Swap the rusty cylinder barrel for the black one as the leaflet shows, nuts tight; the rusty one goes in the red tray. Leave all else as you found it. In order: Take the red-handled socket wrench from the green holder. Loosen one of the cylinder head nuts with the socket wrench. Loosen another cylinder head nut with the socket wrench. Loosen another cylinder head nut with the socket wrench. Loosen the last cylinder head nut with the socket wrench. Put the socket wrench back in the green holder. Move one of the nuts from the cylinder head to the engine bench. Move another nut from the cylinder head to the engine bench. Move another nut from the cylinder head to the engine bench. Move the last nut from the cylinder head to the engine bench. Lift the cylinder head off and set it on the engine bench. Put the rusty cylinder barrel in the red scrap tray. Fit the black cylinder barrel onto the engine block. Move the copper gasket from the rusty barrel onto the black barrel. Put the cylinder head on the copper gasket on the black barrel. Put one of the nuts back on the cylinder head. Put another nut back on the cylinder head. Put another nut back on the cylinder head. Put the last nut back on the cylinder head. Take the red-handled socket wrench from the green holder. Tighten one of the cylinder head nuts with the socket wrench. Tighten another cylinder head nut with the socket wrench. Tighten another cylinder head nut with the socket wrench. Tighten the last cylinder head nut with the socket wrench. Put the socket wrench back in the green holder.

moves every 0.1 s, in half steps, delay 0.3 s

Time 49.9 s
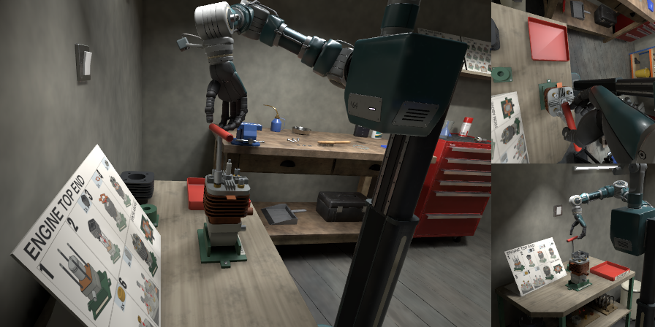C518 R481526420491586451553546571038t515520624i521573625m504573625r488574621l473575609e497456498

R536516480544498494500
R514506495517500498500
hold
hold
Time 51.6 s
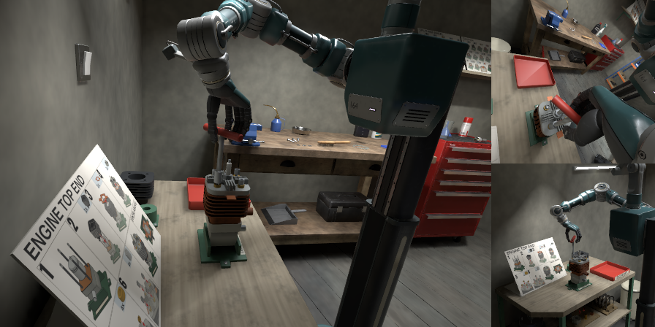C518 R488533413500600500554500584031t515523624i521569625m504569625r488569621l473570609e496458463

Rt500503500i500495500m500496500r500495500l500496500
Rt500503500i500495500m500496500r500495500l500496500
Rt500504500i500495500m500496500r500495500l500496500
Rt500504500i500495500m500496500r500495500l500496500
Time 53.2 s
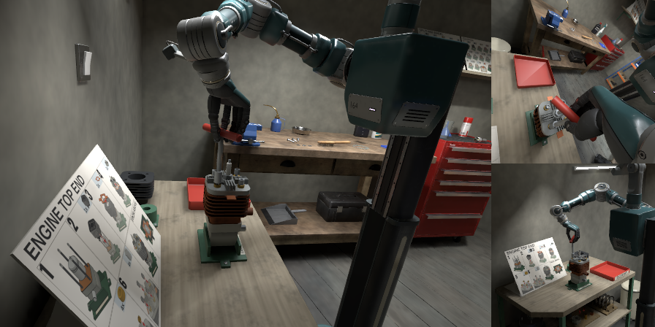C518 R488533413500600500554500584005t516533624i521554625m504554625r487549622l472551609e496458463

Rt500510497
Rl501499500
R503498500i499494498
R503498503
hold
Rt500511497
hold
Rm500499499
R504490499i500493498
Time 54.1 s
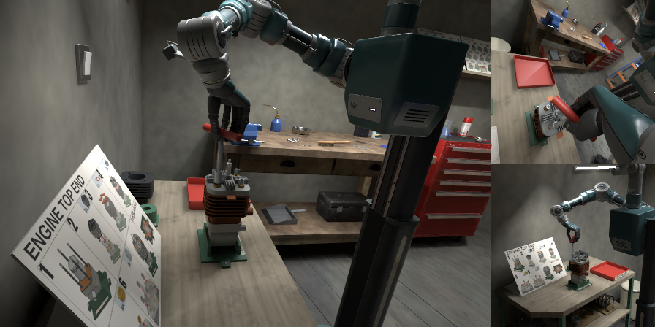C518 R488533414500600500554500584005t516534624i521554626m504553625r487549622l473551610e496458463

R504478499t500511497
R508470500500496500500
R516470502499490501500t500512496
R531480506498476504500
R548490509496460507500
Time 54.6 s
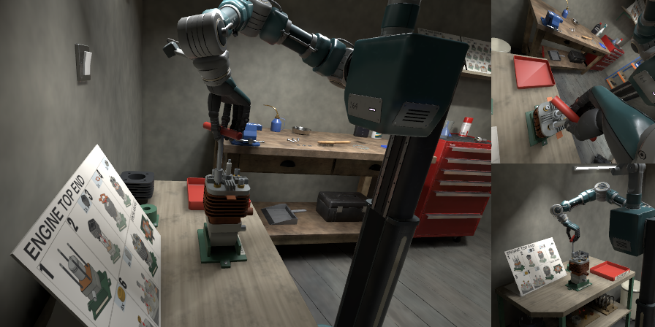C518 R488531413500600500554500584005t516533624i521554626m504553624r487549622l473551610e497457464

R558500511493454507500e510470516
R558502511493454507500
R544506508494466506500
R525514503497480503500
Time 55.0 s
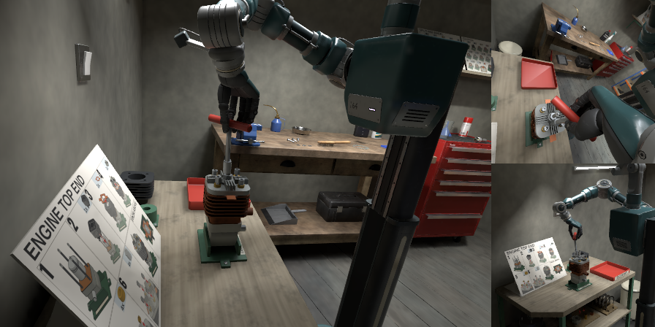C518 R493527415497600498540503592004t516534624i522554626m504553624r487549622l473551610e498452466

R510514502
hold
hold
hold
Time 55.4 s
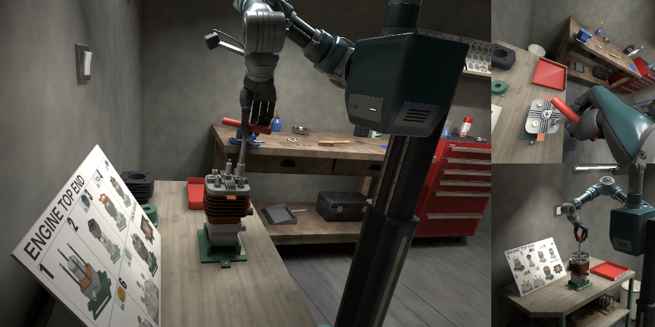C518 R502529417494600492515508599004t516534624i522554626m504553624r487549622l473551610e499449468

R506496497499496499500
R506496497496494498500
R506496497496492498500
R506498500496492498500
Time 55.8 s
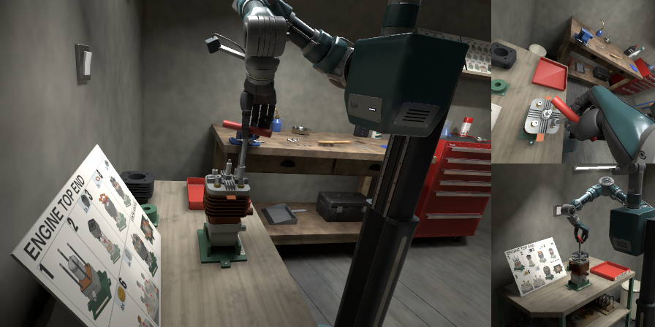C518 R502530417495600492515508599004t516534624i522554626m504553624r487549622l473551610e499449469

R504498499
hold
hold
hold
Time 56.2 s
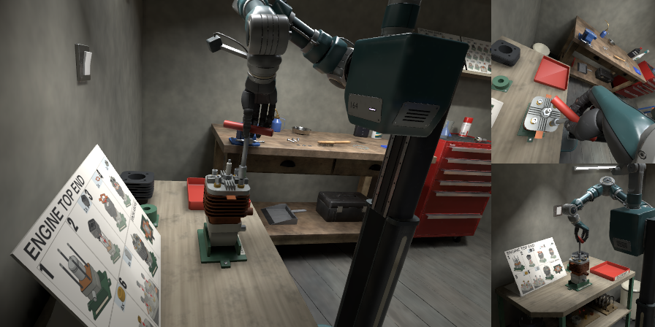C518 R502529417497599489509511599004t516534624i522554626m504553624r487549622l473551610e499449470

R504498499
R504500499
hold
R504502499
R503504500
R503504500
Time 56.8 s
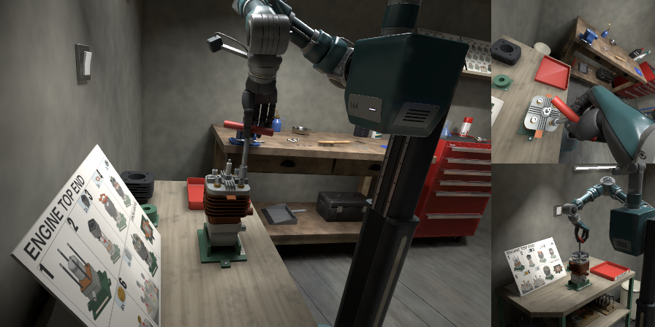C518 R503529417497599489509511599004t516534624i522554626m504553624r487549622l473551610e499449470

R501504499
R503504497t499510497m500498499l501498499
R503504497
hold
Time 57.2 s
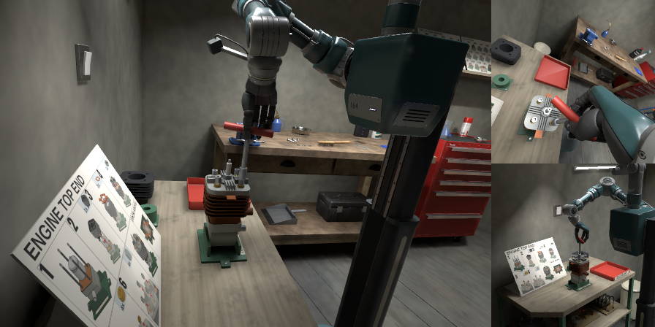C518 R503530417497599489509511599004t516534624i522554626m504553624r487549622l473551610e499450470

hold
hold
R504504499t500519493i499489495m501497498
R503508497t502530487i498483492m501494497
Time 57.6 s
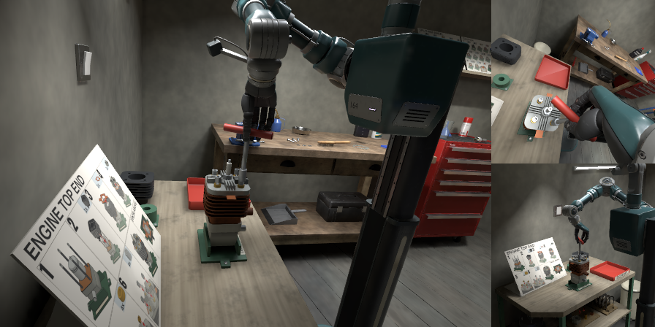C518 R502531417497599489509511599004t516534624i522554626m504553624r487549622l473550609e498450470

R503510497501498499500t503533485i498482492m501493497
R501508499501494499500r500499500l501498499
R501506499500474500500t502532485m501492497
R501502499499448501500i500479491m501491496
R502498496499420501500i500479490e506486506
